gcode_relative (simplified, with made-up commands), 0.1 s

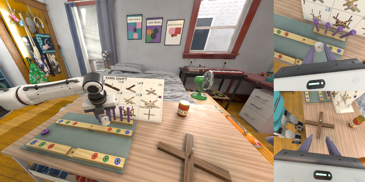R 464 -269 214, 4 57 -82, 100 -6 0, 59. L 433 355 118, 26 21 -94, 63 -78 0, 41. Base. Camera 154 38 476, 82 37 -43, 41 -91 0

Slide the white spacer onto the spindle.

T2 G91 G1 X3.4 Y-23.2 Z2.3 A-0.2 B0.2 C-1.2 S32.5
